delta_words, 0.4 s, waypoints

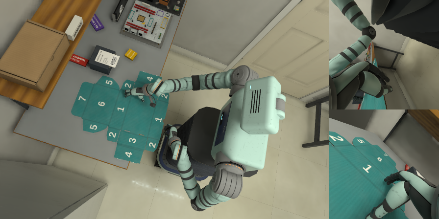R 40 1114 404, -6 100 -6, -97 -4 23, 81, tips 13 -11 103, 18 89 104, 4 90 105. L 222 1141 228, -40 89 22, -22 14 -97, 8, tips 12 -29 105, 18 -50 105, 4 -49 105. Base. Camera 1961, 18 94 29, 98 -19 0

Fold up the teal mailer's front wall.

R right 2 down 20 near 1 tipaway 0t500500500i500500501m500500500 L left 15 down 7 away 4 open 1t500500500i500500500m500500501 B500500500
